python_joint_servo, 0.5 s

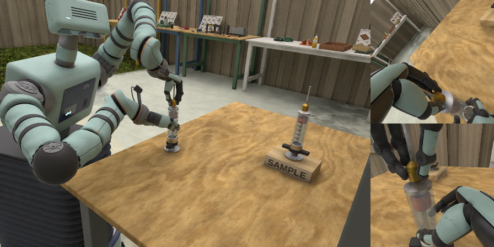R joints 83 56 -58 136 55 -86 159, 509 -3 89, 20 76 -61, 97 -26 0, 17, tips 13 19 104, 12 59 105, 6 38 52. L joints 159 25 -116 87 157 -114 173, 508 2 177, 4 1 -100, -45 -89 -3, 9, tips 12 -28 104, 20 -50 105, 5 -49 105. Torso joints 111. Base. Camera 769 -837 480, -23 89 -39, 96 27 5
right.servo_j([1.445, 0.980, -1.006, 2.376, 0.965, -1.508, 2.780])
right.gripper.move(0.017)
right.move_thumb(0.013, 0.019, 0.104)
right.move_index(0.012, 0.059, 0.105)
right.move_middle(0.006, 0.038, 0.052)
left.servo_j([2.782, 0.445, -2.026, 1.517, 2.734, -1.984, 3.014])
left.gripper.move(0.009)
left.move_thumb(0.012, -0.028, 0.104)
left.move_index(0.020, -0.050, 0.105)
left.move_middle(0.005, -0.049, 0.105)
torso.move(0.111)
base.move(0.000, 0.000, 0.000)

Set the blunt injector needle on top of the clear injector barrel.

right.servo_j([1.444, 0.981, -1.006, 2.375, 0.965, -1.506, 2.778])
right.gripper.move(0.002)
right.move_thumb(0.014, 0.051, 0.091)
right.move_index(0.018, 0.029, 0.092)
left.servo_j([2.713, 0.594, -1.878, 1.706, 2.422, -1.870, 2.787])
left.gripper.move(0.000)
left.move_thumb(0.014, -0.043, 0.099)
left.move_index(0.018, -0.040, 0.101)
left.move_middle(0.005, -0.044, 0.103)
